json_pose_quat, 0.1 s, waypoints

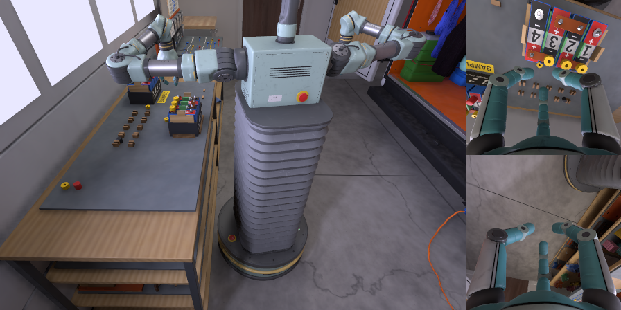R 328 -421 232, 0 0 -100, 33 94 0, 34, tips 0 -25 146, 22 12 147, -22 12 147. L 310 430 239, 0 -3 -100, -83 -56 2, 36, tips 0 26 146, 22 -13 146, -23 -13 147. Base. Camera -864 331 729, 76 -13 -64, -16 -99 1
{"right": {"position": [0.328, -0.421, 0.232], "rotation": [0.001, -0.167, -0.986, 0.000], "gripper": 0.034, "thumb": [0.000, -0.025, 0.146], "index": [0.022, 0.012, 0.147], "middle": [-0.022, 0.012, 0.147]}, "left": {"position": [0.310, 0.430, 0.239], "rotation": [0.016, 0.884, -0.467, 0.006], "gripper": 0.036, "thumb": [0.000, 0.026, 0.146], "index": [0.022, -0.013, 0.146], "middle": [-0.023, -0.013, 0.147]}, "base": [0.000, 0.000, 0.000]}

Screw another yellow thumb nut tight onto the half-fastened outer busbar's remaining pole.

{"right": {"position": [0.328, -0.420, 0.232], "rotation": [0.000, -0.169, -0.986, 0.002], "gripper": 0.035, "index": [0.022, 0.013, 0.147], "middle": [-0.022, 0.013, 0.147]}, "left": {"position": [0.331, 0.438, 0.235], "rotation": [0.034, 0.960, -0.278, 0.009], "index": [0.022, -0.014, 0.147], "middle": [-0.023, -0.012, 0.147]}}
